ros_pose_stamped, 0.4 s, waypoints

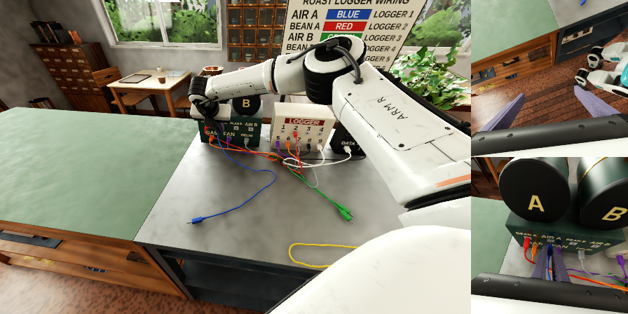R 704 -275 947, 48 -38 -79, -62 -79 0, 12. L 328 392 1021, 16 -20 -97, -77 -64 0, 128. Base. Head -29 40. Camera 144 -41 1301, 67 -37 -64, -49 -87 0
right_pose: {position: {x: 0.7040, y: -0.2754, z: 0.9471}, orientation: {x: 0.894, y: -0.310, z: 0.307, w: 0.104}}
right_gripper: {position: 0.0118}
left_pose: {position: {x: 0.3276, y: 0.3922, z: 1.0207}, orientation: {x: 0.897, y: -0.421, z: 0.118, w: 0.056}}
left_gripper: {position: 0.1280}
base: {forward: 0.0000, left: 0.0000, turn_left: 0.000}
head: {pan: -0.506, tilt: 0.700}

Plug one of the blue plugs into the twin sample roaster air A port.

right_pose: {position: {x: 0.7078, y: -0.2787, z: 0.9471}, orientation: {x: 0.894, y: -0.310, z: 0.308, w: 0.104}}
right_gripper: {position: 0.0000}
left_pose: {position: {x: 0.3273, y: 0.3922, z: 1.0207}, orientation: {x: 0.897, y: -0.421, z: 0.118, w: 0.056}}
base: {forward: -0.0001, left: 0.0000, turn_left: 0.000}
